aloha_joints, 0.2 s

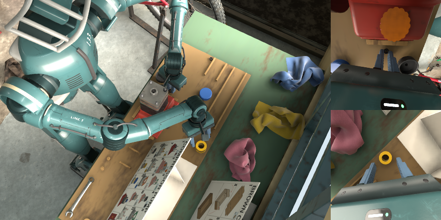R joints 85 -8 -102 49 -102 79 -88, 571 46 88, 22 -14 -97, -52 -86 0, 58. L joints 73 57 -99 120 72 -72 -36, 357 209 30, -1 -7 -100, -98 20 0, 12. Torso joints 384. Base. Camera 750 -527 1696, -20 35 -91, 87 48 -1
[1.277, 0.995, -1.731, 2.091, 1.260, -1.250, -0.626, 0.11, 1.484, -0.147, -1.781, 0.863, -1.775, 1.371, -1.533, 0.53, 0.384, 0.000, 0.000, 0.000]

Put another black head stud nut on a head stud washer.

[1.276, 0.994, -1.731, 2.089, 1.260, -1.249, -0.626, 0.00, 1.483, -0.146, -1.781, 0.863, -1.775, 1.371, -1.534, 0.53, 0.384, 0.000, 0.000, 0.000]
